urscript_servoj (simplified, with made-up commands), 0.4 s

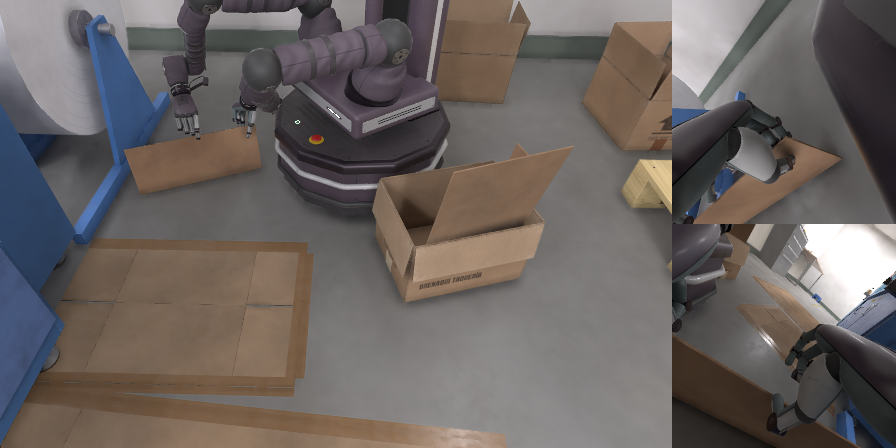R joints -10 76 -59 110 -87 -89 4, 506 -252 189, 6 27 -96, 20 94 28, 28, tips 15 11 122, 15 72 122, 6 35 80, -9 32 71, -22 32 63. L joints -3 87 27 116 -152 29 52, 333 -235 153, 21 3 -98, 21 97 7, 0, tips 15 -38 139, 24 -51 139, 4 -51 140, -9 -36 58, -23 -35 52. Torso joints 7. Camera 822 1099 1081, -39 -59 -71, -84 55 0
right: servoj([-0.1734, 1.3202, -1.0286, 1.9120, -1.5227, -1.5585, 0.0619])
right: rq_move(193)
right: set_thumb([0.015, 0.011, 0.122])
right: set_index([0.015, 0.072, 0.122])
right: set_middle([0.006, 0.035, 0.080])
right: set_ring([-0.009, 0.032, 0.071])
right: set_little([-0.022, 0.032, 0.063])
left: servoj([-0.0577, 1.5162, 0.4797, 2.0233, -2.6534, 0.5078, 0.8992])
left: rq_move(255)
left: set_thumb([0.015, -0.038, 0.139])
left: set_index([0.024, -0.051, 0.139])
left: set_middle([0.004, -0.051, 0.140])
left: set_ring([-0.009, -0.036, 0.058])
left: set_little([-0.023, -0.035, 0.052])
set_torso([0.007])

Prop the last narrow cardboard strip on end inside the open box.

right: servoj([-0.1511, 1.2803, -1.0705, 1.9108, -1.5809, -1.5969, 0.0628])
right: rq_move(191)
right: set_thumb([0.015, 0.010, 0.123])
right: set_index([0.015, 0.071, 0.122])
right: set_ring([-0.009, 0.032, 0.070])
right: set_little([-0.022, 0.032, 0.062])
left: servoj([-0.0580, 1.5142, 0.4814, 2.0258, -2.6533, 0.5112, 0.9005])
left: rq_move(254)
left: set_thumb([0.018, -0.066, 0.125])
left: set_index([0.021, -0.037, 0.133])
left: set_middle([0.006, -0.036, 0.131])
left: set_ring([-0.009, -0.035, 0.059])
